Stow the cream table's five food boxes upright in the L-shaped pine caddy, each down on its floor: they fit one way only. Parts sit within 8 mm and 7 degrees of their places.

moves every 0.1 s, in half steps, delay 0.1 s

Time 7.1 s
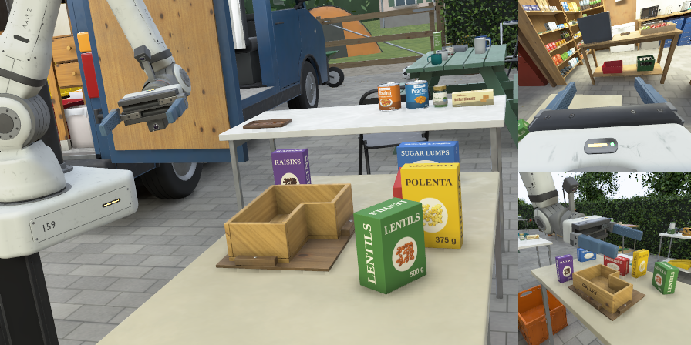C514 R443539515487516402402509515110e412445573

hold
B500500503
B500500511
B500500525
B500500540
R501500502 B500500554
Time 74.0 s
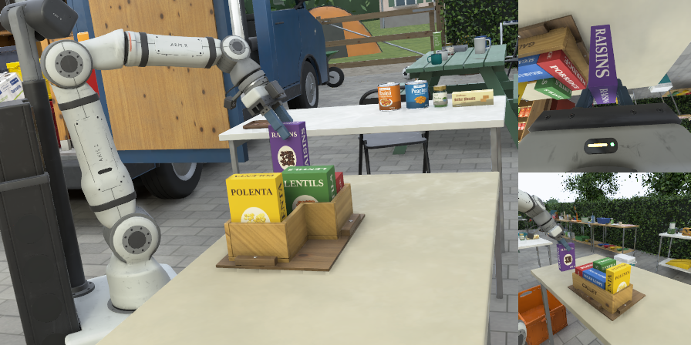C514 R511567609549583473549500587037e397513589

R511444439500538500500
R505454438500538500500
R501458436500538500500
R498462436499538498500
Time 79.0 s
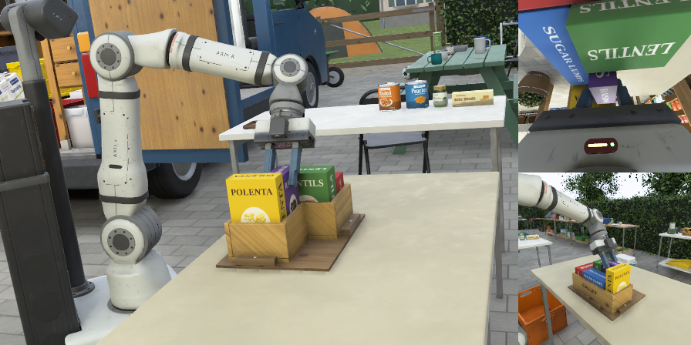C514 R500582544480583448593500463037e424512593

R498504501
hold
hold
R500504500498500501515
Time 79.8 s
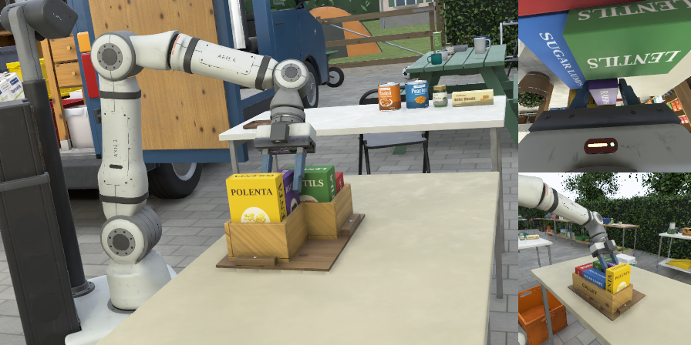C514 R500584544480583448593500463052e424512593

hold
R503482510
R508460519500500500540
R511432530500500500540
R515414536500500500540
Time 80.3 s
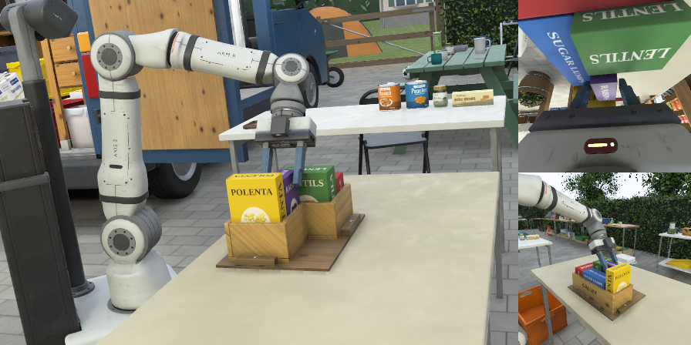C514 R501580546480583448593500463052e424512594

R518406542500500500540
R519410541500500500540
R514430535500500500535
R511452527
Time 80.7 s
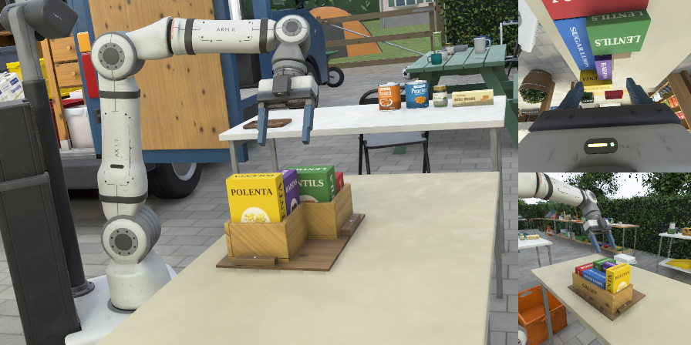C514 R505560554480583448593500464084e424512595

R507476515
hold
hold
hold
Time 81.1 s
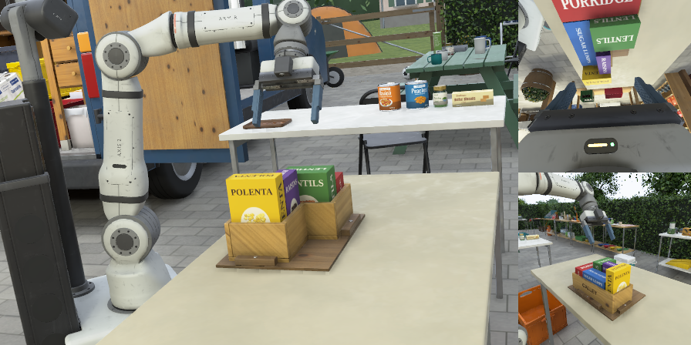C514 R506554558480583448593500463110e425512595

hold
hold
hold
hold
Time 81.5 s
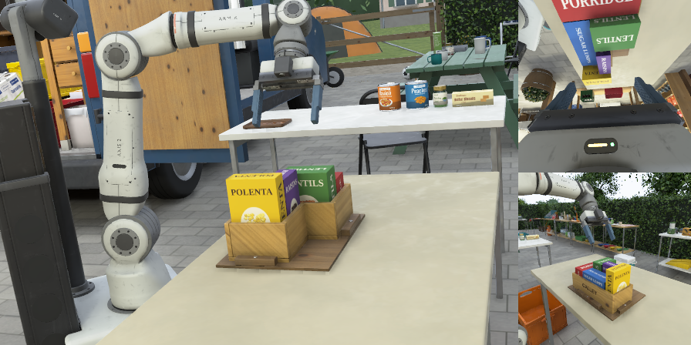C514 R506554558480583448593500463110e425512595

hold
hold
hold
hold
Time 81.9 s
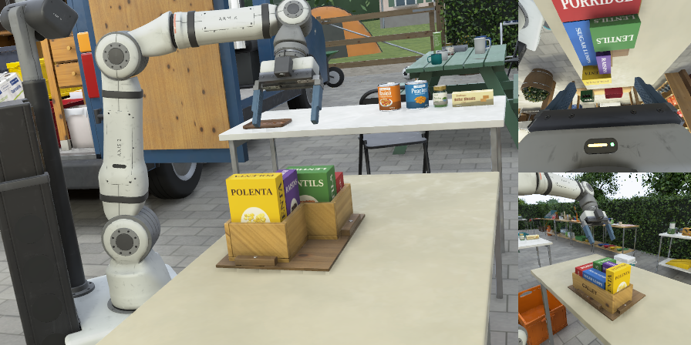C514 R506554558480583448593500463110e425512595

done
